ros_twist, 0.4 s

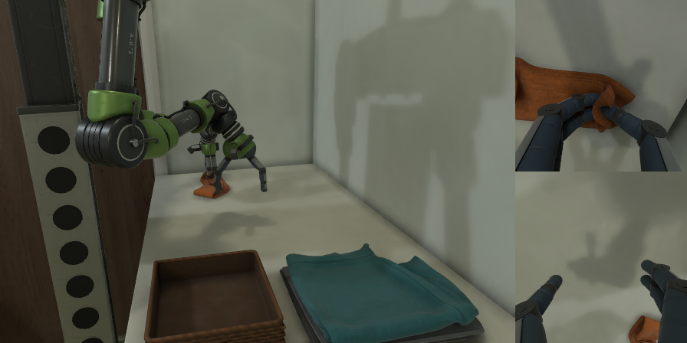R 322 -96 121, 0 0 -100, -91 42 0, 112, tips 0 -65 145, 12 64 147, -12 64 147. L 359 386 16, 0 -6 -100, 6 100 -6, 1, tips 0 8 140, 12 -10 143, -12 -11 143. Base. Camera -12 -1067 469, 35 89 -28, 93 -38 -3

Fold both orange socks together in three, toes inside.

right_twist: {linear: {x: 0.000, y: 0.000, z: 0.000}, angular: {x: 0.00, y: 0.00, z: 0.00}}
right_gripper: {position: 0.112}
right_thumb: {thumb_x: 0.000, thumb_y: 0.000, thumb_z: 0.000}
right_index: {index_x: 0.000, index_y: 0.000, index_z: 0.000}
right_middle: {middle_x: 0.000, middle_y: 0.000, middle_z: 0.000}
left_twist: {linear: {x: 0.001, y: -0.012, z: -0.005}, angular: {x: 0.00, y: 0.00, z: 0.00}}
left_gripper: {position: 0.000}
left_thumb: {thumb_x: 0.000, thumb_y: -0.004, thumb_z: 0.002}
left_index: {index_x: 0.000, index_y: 0.005, index_z: 0.001}
left_middle: {middle_x: 0.000, middle_y: 0.005, middle_z: -0.001}
cmd_vel: {linear: {x: 0.000, y: 0.000}, angular: {z: 0.000}}
